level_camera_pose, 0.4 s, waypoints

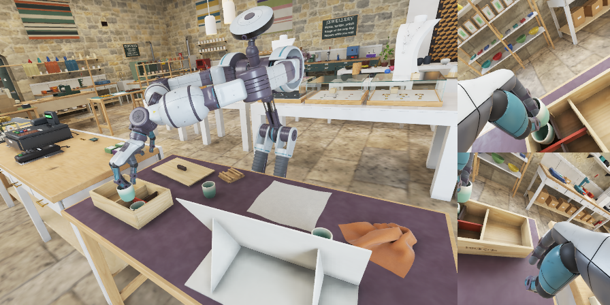R -467 406 1093, -1 100 0, -89 0 -46, 24, tips 21 36 153, 29 80 154, 6 80 154. L -437 419 794, -1 100 0, 58 1 82, 2, tips 21 -47 153, 29 -67 154, 7 -72 154. Base. Camera 1421, -4 39 92, 99 11 0
R383602523499600500411500454024t500500500i500500500m500500500 L391605448499600500558501582002t500500500i500500500m500500500 B500500500

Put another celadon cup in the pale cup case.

Rm500499500 L381606458499600500557500582000t502475490i500516493m500509496
